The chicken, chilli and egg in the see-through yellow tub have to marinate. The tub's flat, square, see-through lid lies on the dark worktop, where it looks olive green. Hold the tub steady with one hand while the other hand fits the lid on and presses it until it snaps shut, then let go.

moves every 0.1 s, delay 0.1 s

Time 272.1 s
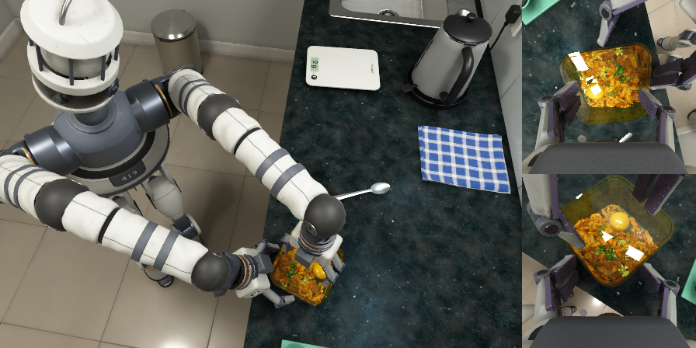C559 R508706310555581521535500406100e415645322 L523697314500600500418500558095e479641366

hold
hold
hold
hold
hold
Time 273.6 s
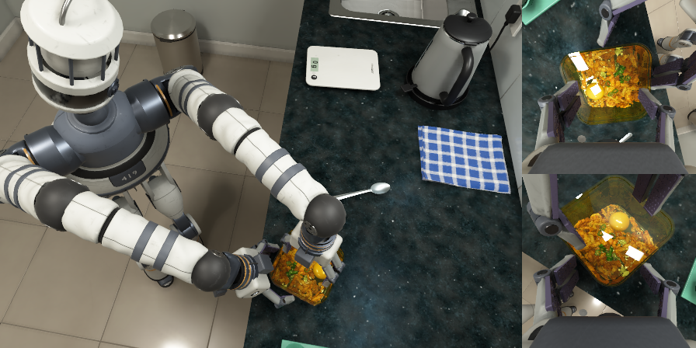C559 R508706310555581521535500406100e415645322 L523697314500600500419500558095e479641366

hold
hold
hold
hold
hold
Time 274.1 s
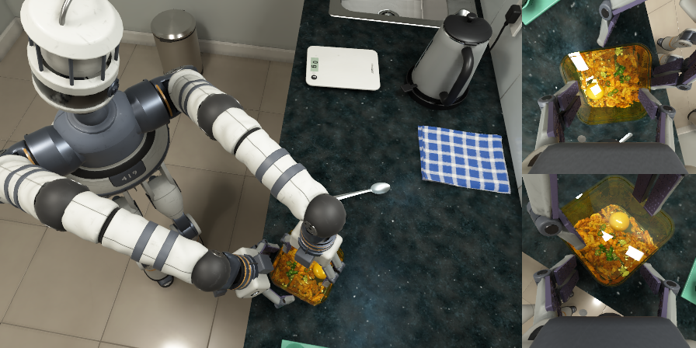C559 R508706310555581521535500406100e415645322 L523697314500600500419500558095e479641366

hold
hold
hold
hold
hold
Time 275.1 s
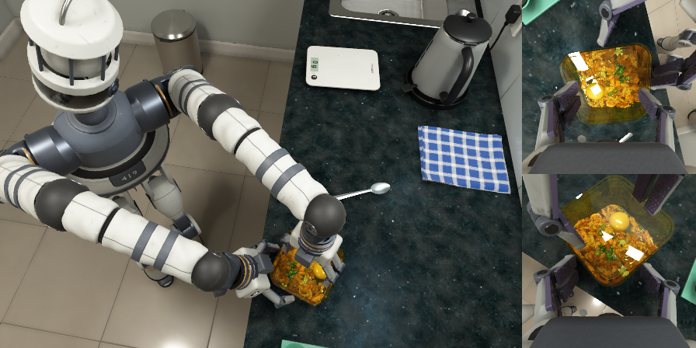C559 R508706310555581521535500406100e415645322 L523697314500600500419500558095e479641366

hold
hold
hold
hold
hold
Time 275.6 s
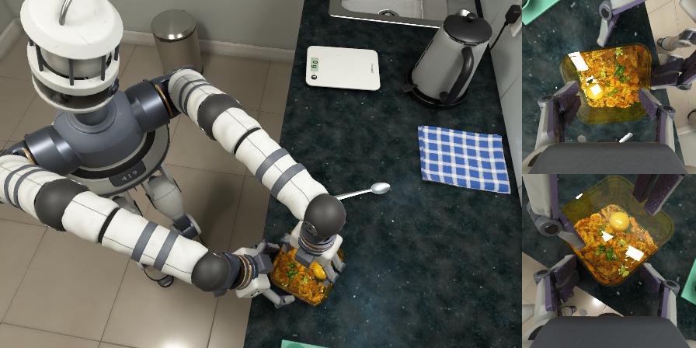C559 R508706310555581521535500406100e415645322 L523697314500600500419500558095e479641366

hold
hold
hold
hold
hold
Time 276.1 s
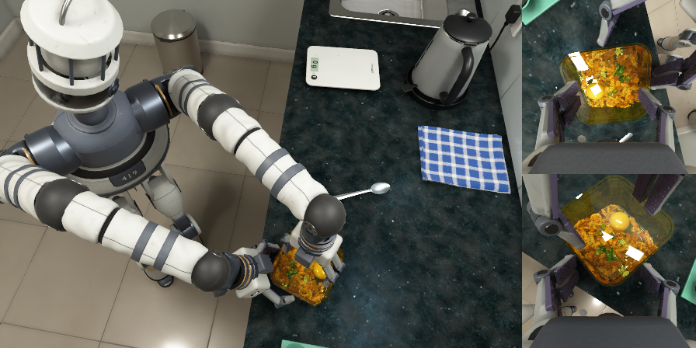C559 R508706310555581521535500406100e415645322 L523697314500600500419500558095e479641366

hold
hold
R501500500 L501503500
L501505499
L501507499
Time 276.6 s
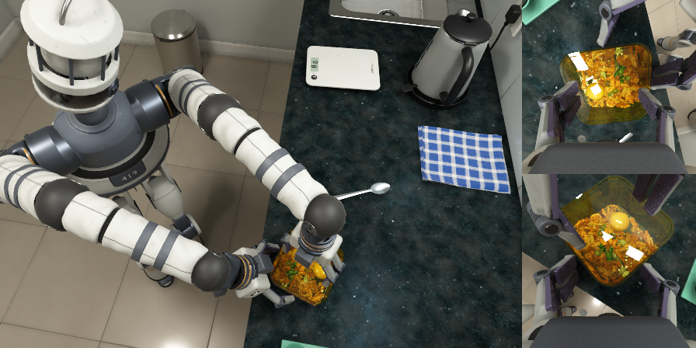C559 R508706310555581521535500406100e415646322 L523697314500600500419500558095e479641366

R502501500 L501508499501500501497
L501510499
L500511499
L500512499
L500514498
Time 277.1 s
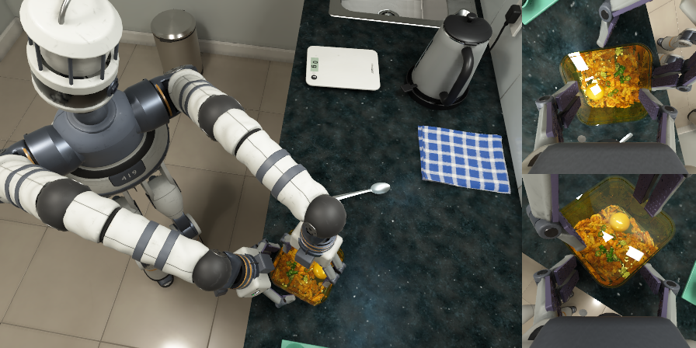C559 R508706311555581521535500406100e415646322 L523697314500600500419500558097e479641366

L500516498
L501517498
L501517498
hold
hold
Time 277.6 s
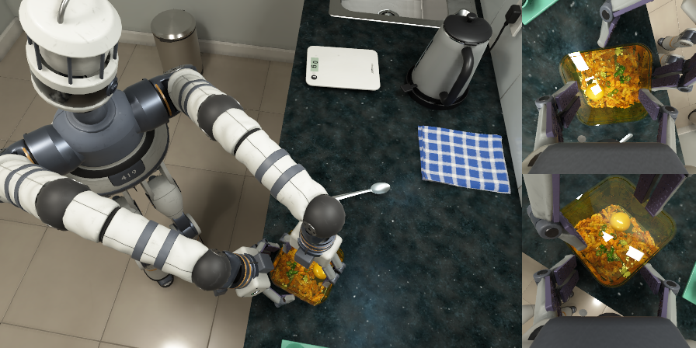C559 R508706311555581521535500406100e415646322 L523697314500600500419500558097e480642365

hold
hold
R503499498
R504499497
hold
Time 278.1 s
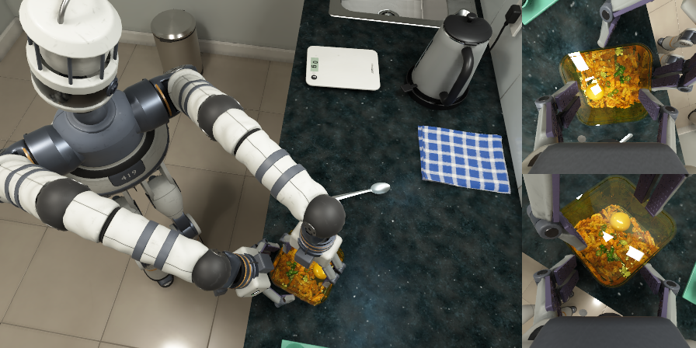C559 R508706311555581521535500406100e416647322 L523697314500600500419500558097e480642365

hold
hold
hold
hold
hold
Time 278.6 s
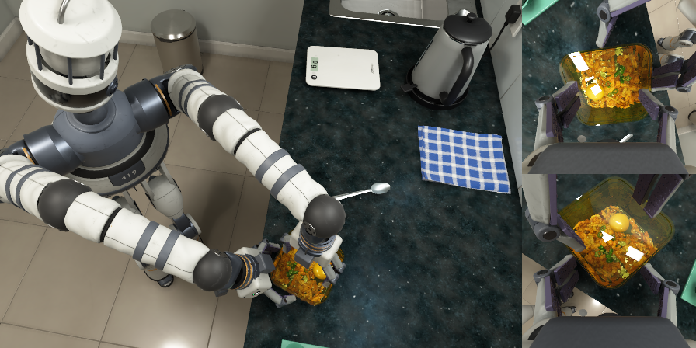C559 R509706310555581521535500406100e416647322 L523697314500600500419500558097e480641365

hold
hold
hold
hold
hold
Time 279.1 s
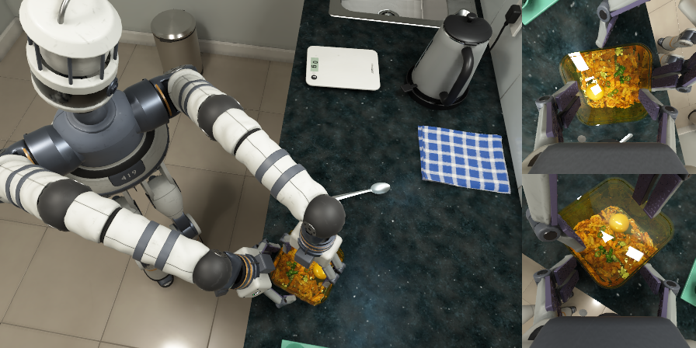C559 R509706310555581521535500406100e416647322 L523697314500600500419500558097e479641365

hold
hold
hold
hold
hold
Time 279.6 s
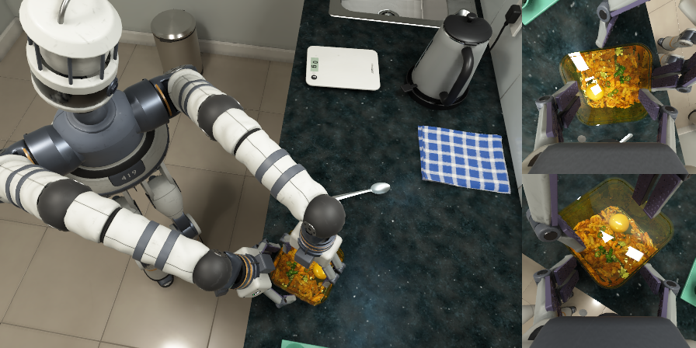C559 R509706310555581521535500406100e416647322 L523697314500600500419500558097e479641365

hold
hold
hold
hold
hold
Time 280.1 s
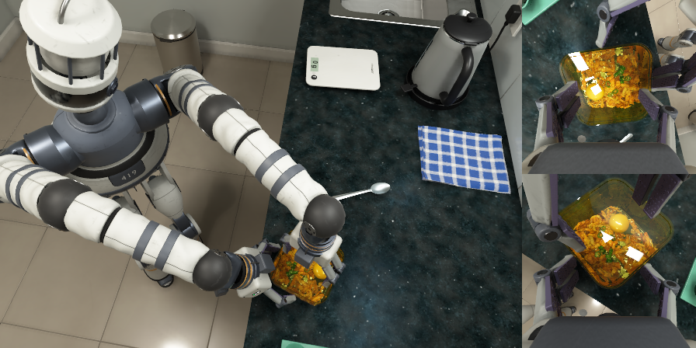C559 R509706310555581521535500406100e416647322 L523697314500600500419501558097e479641365

hold
hold
hold
hold
hold
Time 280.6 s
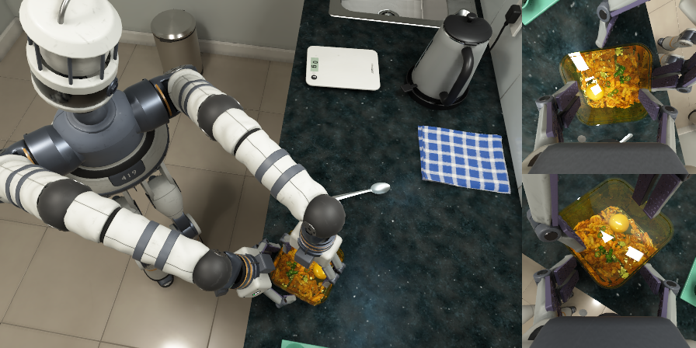C559 R509706310555581521535500406100e416647322 L523697314500600500419501558097e479641365

hold
hold
hold
hold
hold
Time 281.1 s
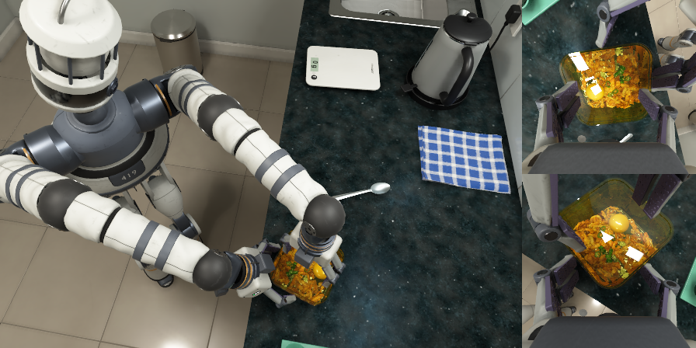C559 R509706310555581521535500406100e416647322 L523697314500600500419501558097e479641365

hold
hold
hold
hold
hold
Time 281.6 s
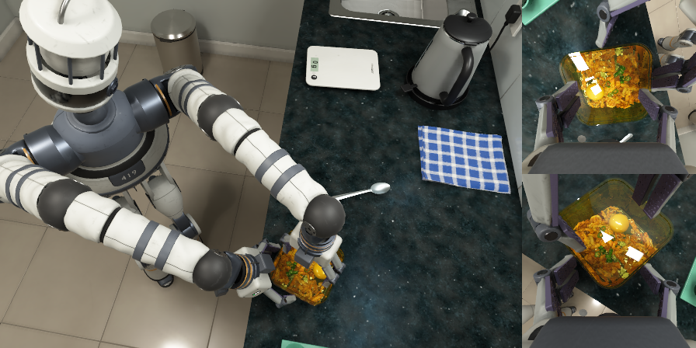C559 R509706310555581521535500406100e416647322 L523697314500600500419501558097e479641365

hold
hold
hold
hold
hold
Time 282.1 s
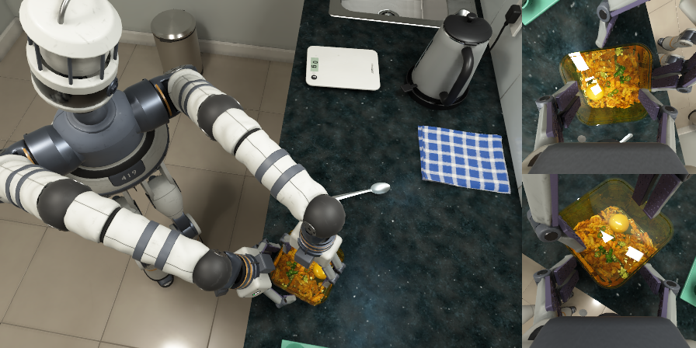C559 R509706310555581521535500406100e416647322 L523697314500600500419501558097e479641365

hold
hold
hold
hold
hold
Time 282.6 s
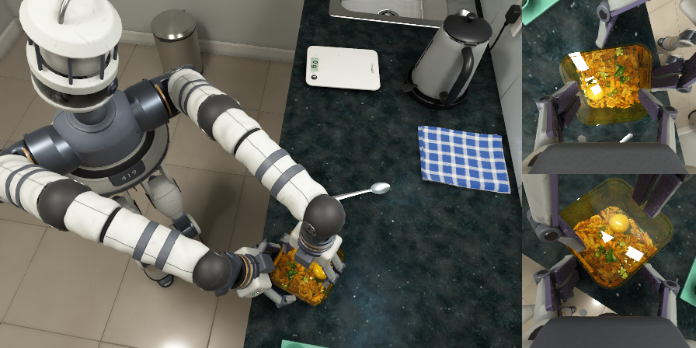C559 R509706310555581521535500406100e416647322 L523697314500600500419501558097e479641365

hold
hold
R503501499
R504501499
L501518498
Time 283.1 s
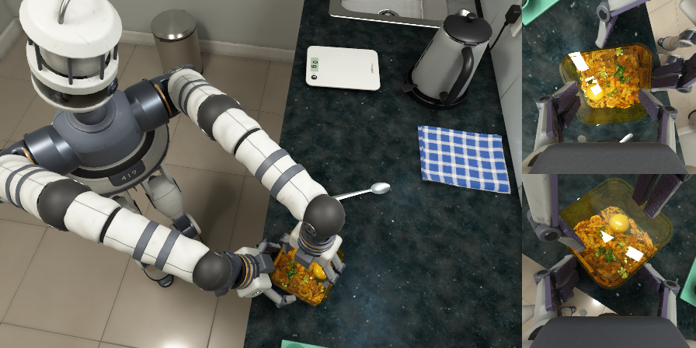C559 R509705310555581521535500406101e416647322 L523697314500600500419501558097e479641365

R505501499e500504497 L501519498
L501520498
L501521498
R504502500500500500497
R504502500500500500496
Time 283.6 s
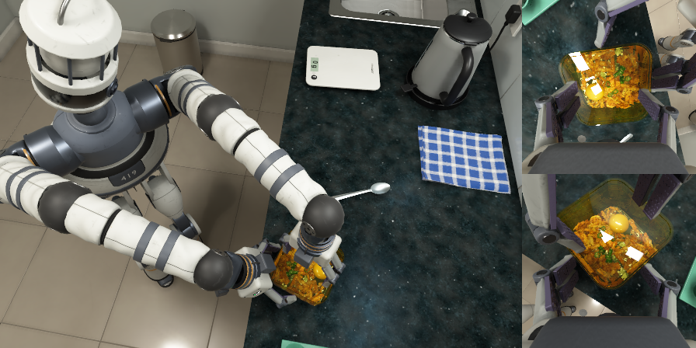C559 R509705310555581520536500407101e416648322 L523697314501600499419501558098e479641365

R504502500501500500508
hold
hold
hold
hold
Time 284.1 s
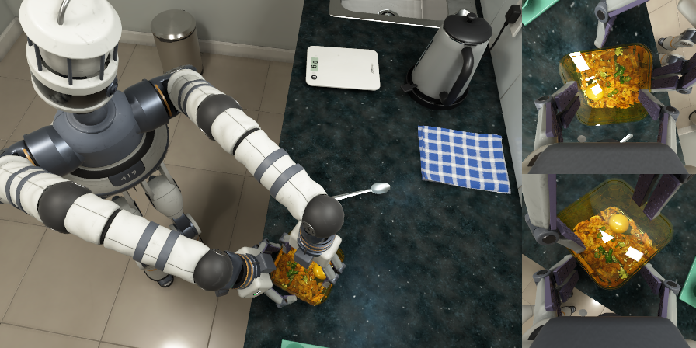C559 R509705310555581520536499407101e416648322 L523697314501600499419501558098e479641365

hold
hold
hold
hold
hold
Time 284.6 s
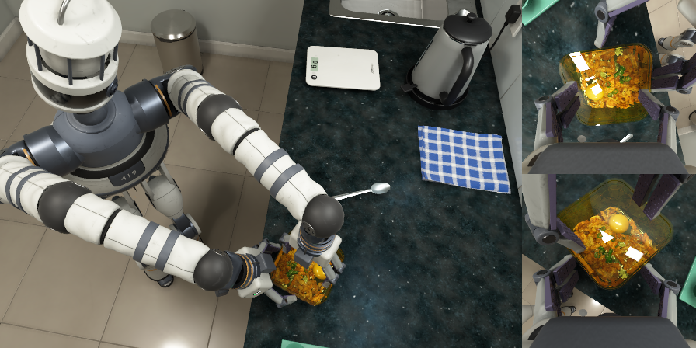C559 R509705310555581520536499407101e416648322 L523697314501600499419501558098e479641365

hold
hold
hold
hold
hold
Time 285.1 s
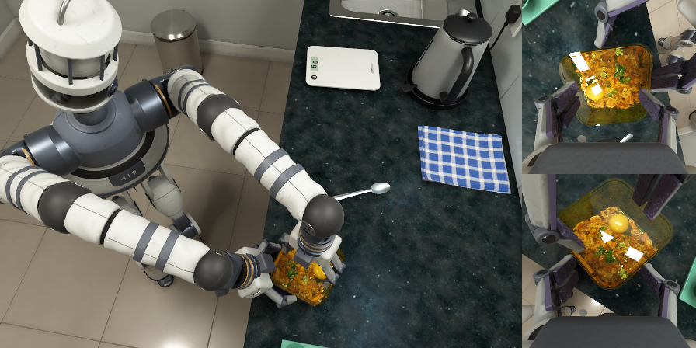C559 R509705310555581520536499407101e416648322 L523697314501600499419501558098e479641365

hold
hold
L501520497
L501520496
L501520496501501502500
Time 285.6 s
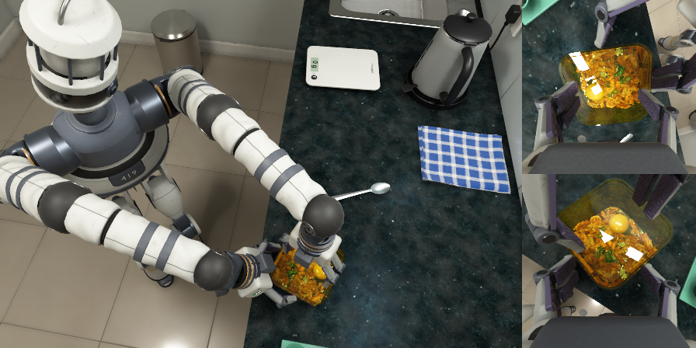C559 R509705310555581520536499407101e416648322 L523697314501600500419501558097e479642365

L500520495
hold
hold
L500520495
L500520495501502502500
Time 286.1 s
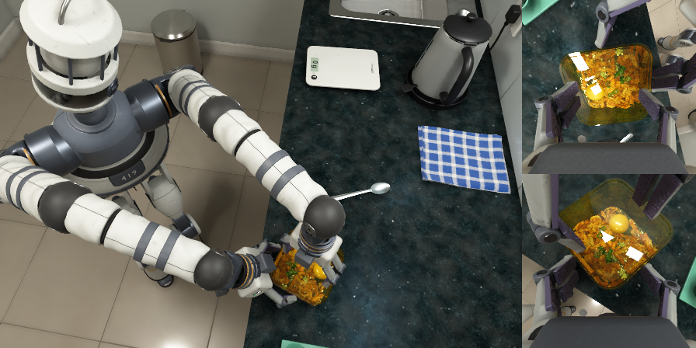C559 R509705310555581520536499407101e416648322 L523697314500600500419500558098e480642365

hold
hold
L499520495
hold
hold
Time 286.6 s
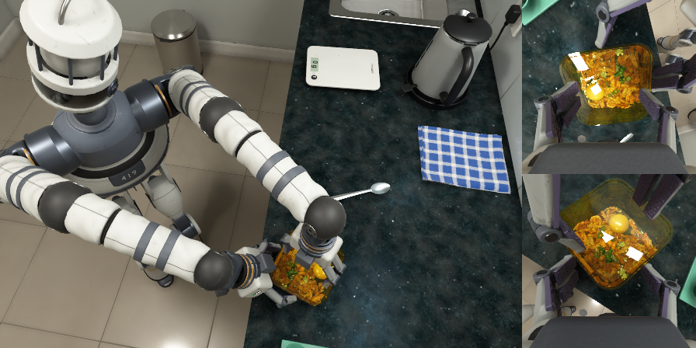C559 R509705310555581520536499407101e416648322 L523697314500600500419500558098e480643365

L499520494
hold
hold
L499520493500502501500
hold
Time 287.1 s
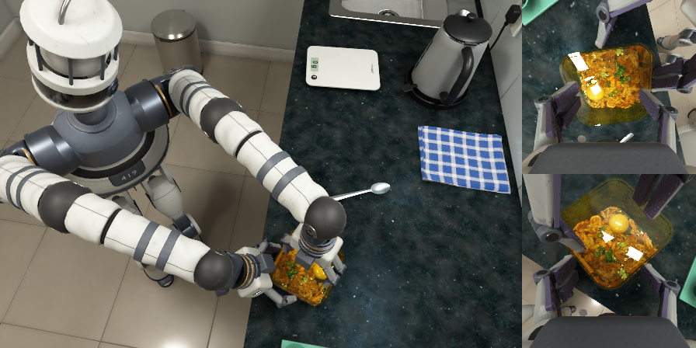C559 R509705310555581520535499406101e416648322 L523697314500600500419500559098e481643365

hold
R504502500
hold
hold
hold
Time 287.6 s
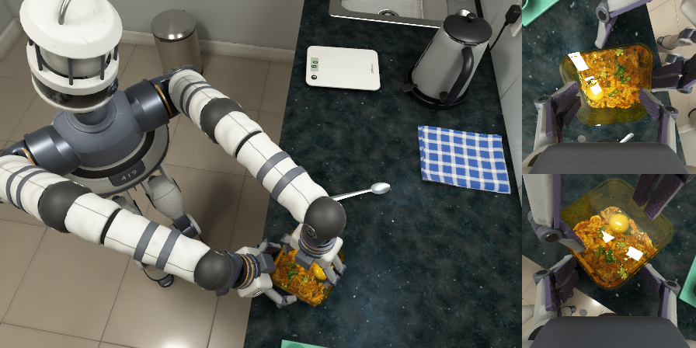C559 R509705310555581520535499406101e416648322 L523697314500600500419500559098e481643365

hold
hold
hold
hold
hold
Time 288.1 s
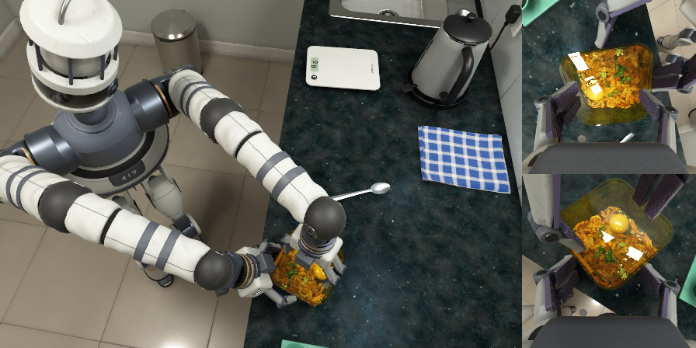C559 R509705310555581520535500406101e416648322 L523697314500600500419500559098e481643365

hold
hold
hold
hold
hold
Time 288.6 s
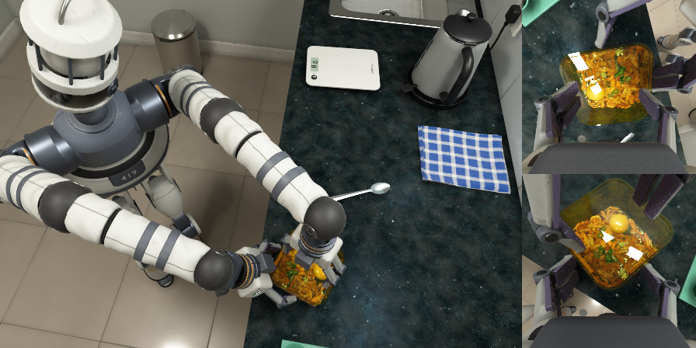C559 R509705310555581520535500406101e416648322 L523697314500600500419500559098e481643365

L499520493
L499520493500502501500
hold
hold
hold
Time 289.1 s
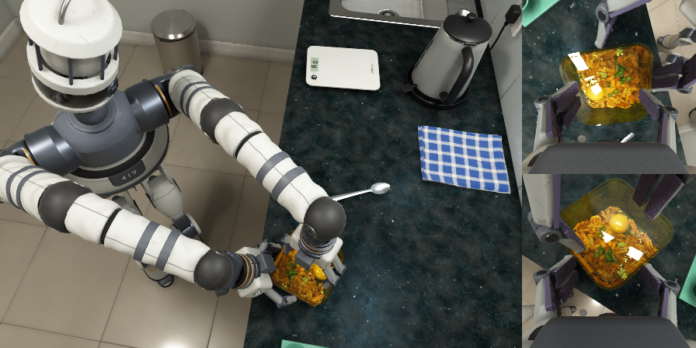C559 R509705310555581520535500406101e416648322 L523697314500600500420500559098e481643365

hold
hold
hold
hold
R504501500
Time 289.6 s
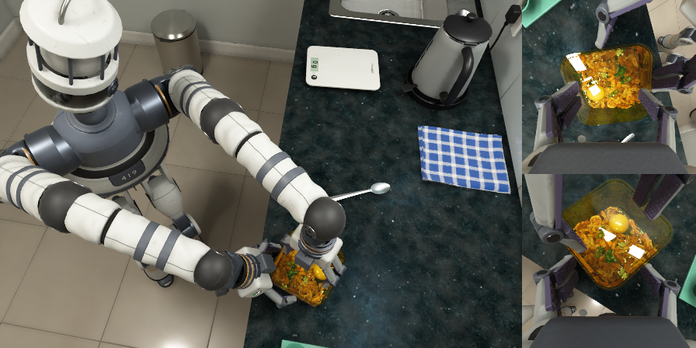C559 R509706310555581520535499406101e416648322 L524698313502600499420502560096e480643365

hold
L497518496
hold
hold
hold
